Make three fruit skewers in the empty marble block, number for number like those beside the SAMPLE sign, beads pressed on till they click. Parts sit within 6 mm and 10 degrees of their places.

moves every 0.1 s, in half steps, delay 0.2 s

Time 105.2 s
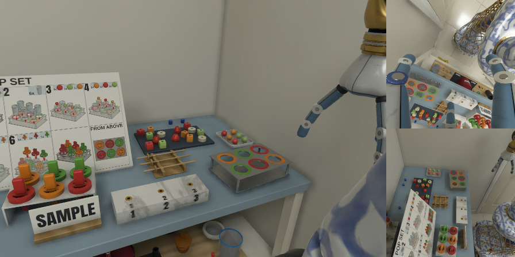C523 R570545350499600500409499458142t500418647i571541647m429541647e545478273

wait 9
R498500501
R489498510t500506500i495497500m505497500
R476496523500498500500t500512500i490494500m510494500
R461494539500496500500t500511500i490494500m510494500
R449492550503494501500t500509499i491495499m509495499
R440492556503492501500t500506500i491495500m509495500
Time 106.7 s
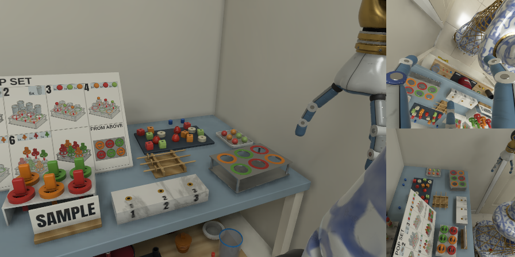C523 R567545353499600500410499457130t500427647i563536647m437536647e543477276

R438494559503490501500t500505500i490495500m510495500
R437496562503488501500t500506500i490494500m510494500
R436498560503488501500t500507500i490494500m510494500
R437500558503486501500t500508500i490494500m510494500
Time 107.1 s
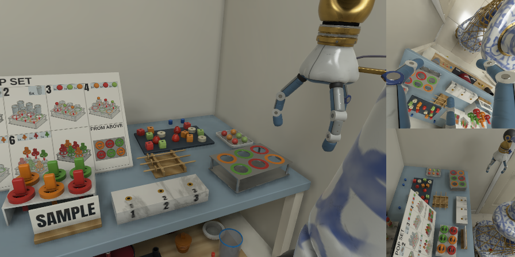C523 R554544365499600501413500451107t500436647i552530647m448530647e539476286

R438502559504486503500t500508500i490494498m510494498
R438504559505484502500t500508500i490494494m510494494
R438506559505482502500t500508500i490494490m510494490
R440510559505482502500t500508500i489494488m511494488
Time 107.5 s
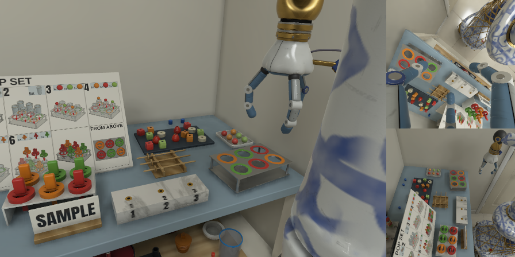C523 R541544377498600502418500443081t500446647i539523646m461523646e532476296

R438514559504482500500t500511495i490494492m510494492
R439520557504482500500t500512491i491495496m509495496
R440524556505484502500t500512488i492495499m508495499
R442530555505484502500t500512490i495497499m505497499
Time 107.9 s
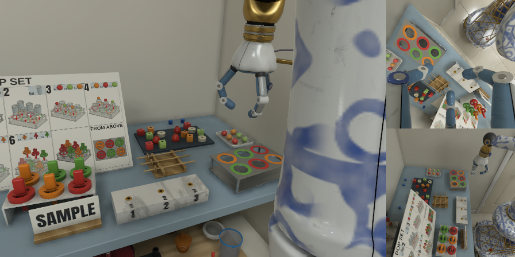C523 R526547391498600505427502431048t500460642i524514633m476514633e524478307

R444534554504486500500t500509495i497498500m503498500
R445542551504486500500t500507498i498499500m502499500
R449548550504488500500t500505500
R453556545503490501500t500505500
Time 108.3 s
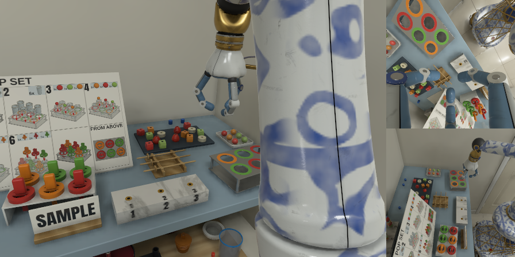C523 R515553401497600506434503425033t500472633i519511633m481511633e517482317

R457560543503492501500t500504500
R461566539504494503500
R466568535503494501500e471528536
R468572531503496501500e470530535
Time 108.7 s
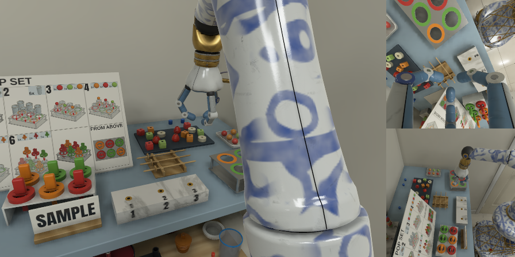C523 R505565410497600507440504420027t500478633i518511633m482511633e511488327

R471576527503496501500
R476574523503496501500
R481568520
R486554513
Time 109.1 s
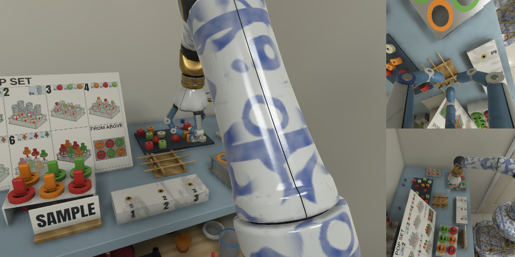C523 R498581416496600508443504418027t500479633i518511633m482511633e506495335

R493536508
R497516504
R498506501502498499500
hold
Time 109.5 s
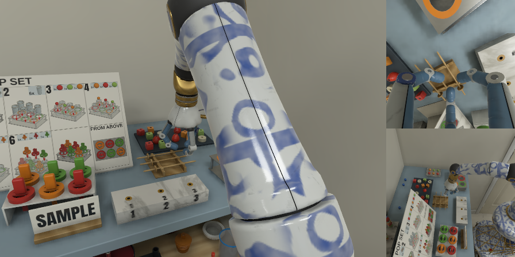C523 R496591419496600508443505418027t500479633i518511633m482511633e504498338

R500500500
hold
R500500500
hold
hold
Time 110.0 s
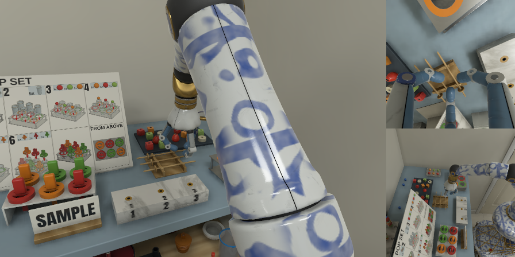C523 R495591419496600509444505417027t500479633i518511633m482511633e504498338

R487510502i499499499m501499499
R475520503499502503500t500502499i496498498m504498498
R465530506t500502500i498499500m502499500
R466536508499502503500t500501499i498499499m502499499
R476542505t500503498i496498498m504498498
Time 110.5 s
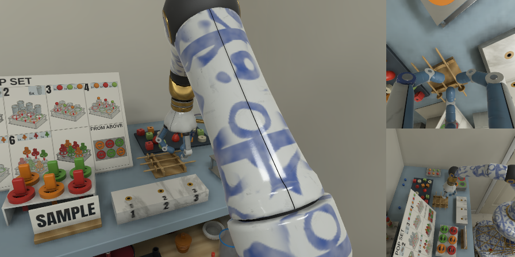C523 R491595420495600509443504418022t500480632i516509632m484509632e502500340

R489542501t500501501i500500501m500500501
R497534499t500500501e488514508
R502524499
R500512500
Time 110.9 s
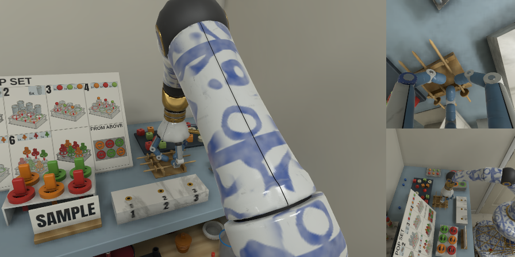C523 R488603420494600508443503418020t500481632i515509632m485509632e499504343

hold
hold
Rt500503500i497498500m503498500
R502500499t500505500i495497500m505497500
Rt500505500
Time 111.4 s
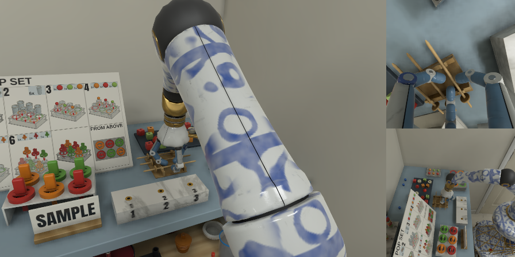C523 R488605420494599508443504418021t500481632i516509633m484509633e499505343

R500502500t500504500i495497500m505497500
Rt500504500i495497500m505497500
Rt500504500i498499500m505497500
Rt500504500i500500499m505497499
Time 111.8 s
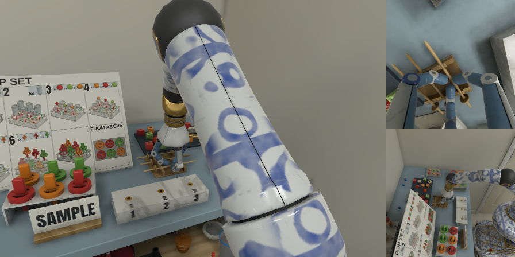C523 R488605420494599508443504418009t500487632i511506633m490506633e499505343

Rt500505500m505498499
Rt500505500
Rt500505500
Rt500501498i496498498m504498497
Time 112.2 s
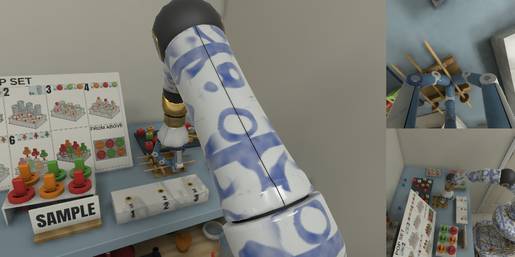C523 R488605420494599508443504418004t500492633i511506633m493503634e499505343

Rt500503496i493496495m507496494
Rt500504495i491495494m509495493
Rt500504497i493496495m507496494
R500498500t500503498i494497497m506497496
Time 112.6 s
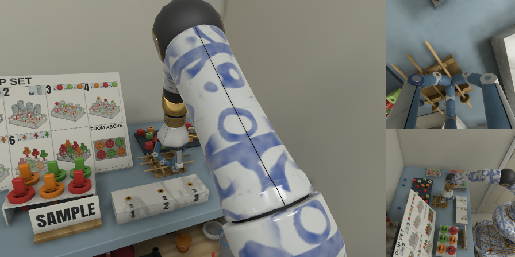C523 R488605420494599508443504418002t500492632i511506633m494503633e499505343

R501490502i495497497m505498496
R501480502t500502499
R500472500t500503498
R500470500i494497497m506497496
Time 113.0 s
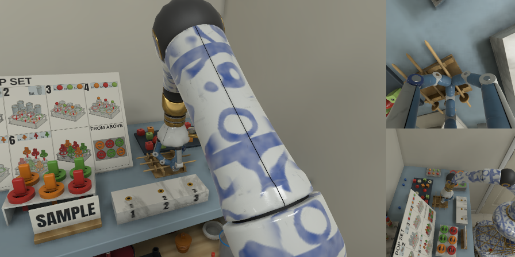C523 R488604420494599508443504418001t500492632i510506632m494503633e499504342

R500478500t500504497i494496496m507497495
R502490499
R500496500
hold
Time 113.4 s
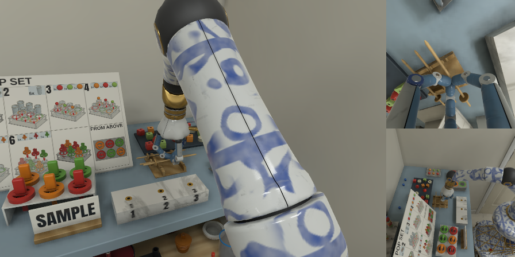C523 R488599420494599508443504418001t500492632i509505632m494503633e500503341

hold
hold
hold
R502476499499506503500
R501452497498512505500
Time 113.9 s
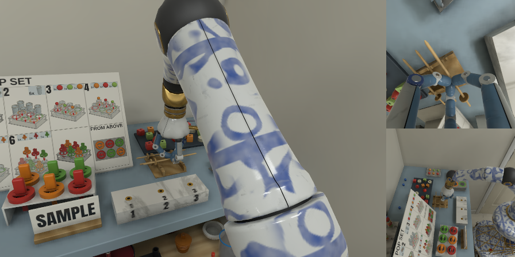C523 R488599420494599508443504418001t500492632i509505632m494503633e500503341

R499434494496522511500
R496434491494530516500
R494440487491534518500i493496495
R492452484491534518500m508496494
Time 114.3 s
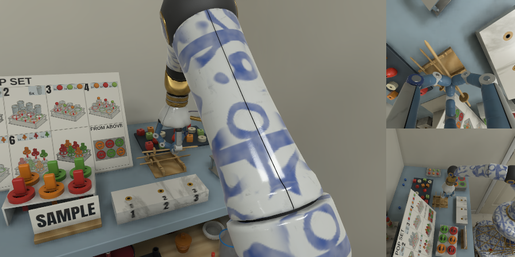C523 R487587419488599507431497428001t500492632i509505632m494503633e503498338

R492464484490534516500
R492470484488534517500
R492476484486534518500e505492491
R492480484486534518500
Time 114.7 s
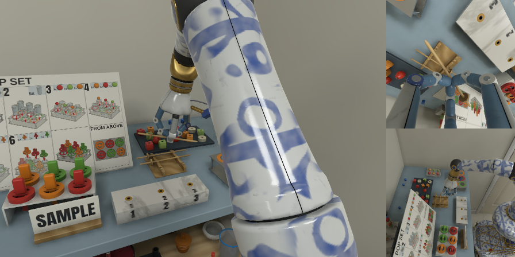C523 R485578416478597504417484447001t500492632i509505632m494503632e506495335

R492482484486534518500
R493486486486534516500
R493488486486534516500
R493488486483532515500
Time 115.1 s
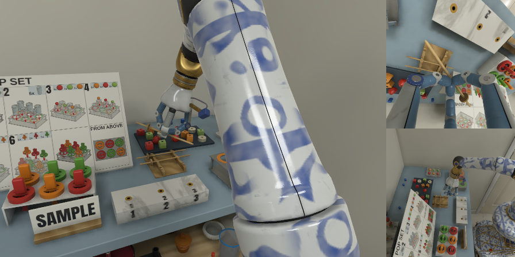C523 R483574412467594502409469472001t500492632i509505632m494503632e507493333

R495490485483532515500
R493492486481532516500
R493492486481532516500
R493492486480530514500
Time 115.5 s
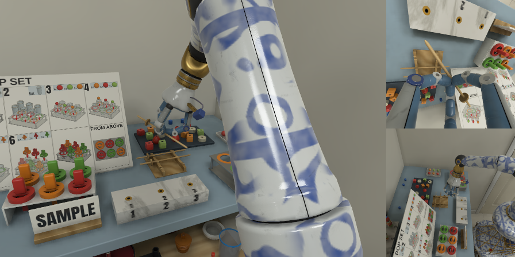C523 R482572409457590499410457499001t500492632i509505632m494503632e509491332

R493492486480530514500
R493494486478530515500
R496496487477530516500
R496496487476528514500
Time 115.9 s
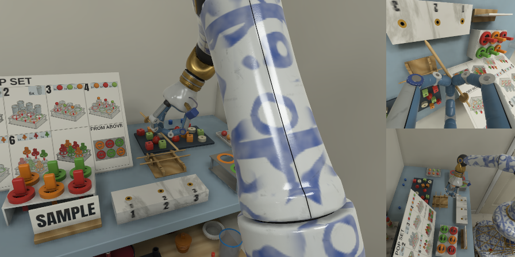C523 R480570406448585497417450525001t500492632i509505632m494503632e511490331

R494496487476528514500
R493496486476528514500
R493496486476528514500
R493498486475526512500
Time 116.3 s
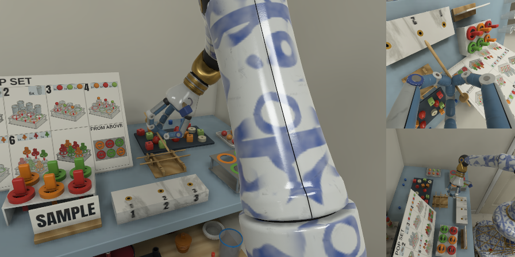C523 R478569403438578494432450553001t500492632i509505632m494503632e513490331

R494498487473526513500e497502504
R494498487471526514500
R493498486470524512500
R495500485470524512500
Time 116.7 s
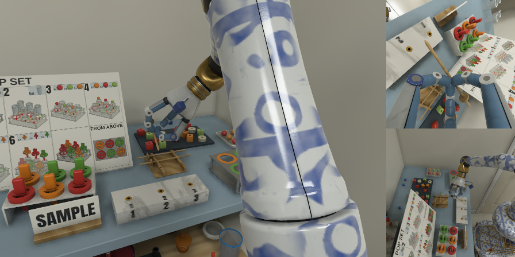C523 R477569401430571493447455572001t500492632i509505632m494503632e513490331

R493500486470524512500
R493498486470522512500
R493498486470520512500
R493500486469520513500
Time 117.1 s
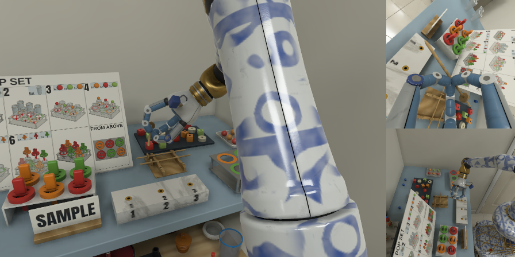C523 R475568398423563490464469588001t500492632i509505632m494503632e514490332

R493500486468520511500
R491500487468520511500
R490500485468518511500
R492502484466518512500
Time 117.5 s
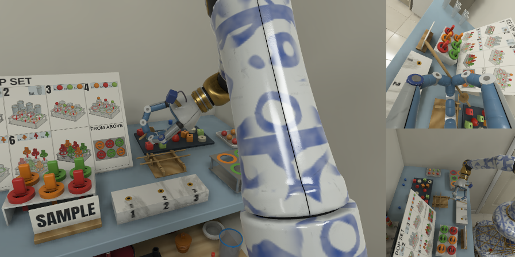C523 R473568394417554489479489597001t500492632i509505632m494503632e514491333

R492502484465516510500
R492500484465516510500
R492500484465514510500
R492502484465514510500
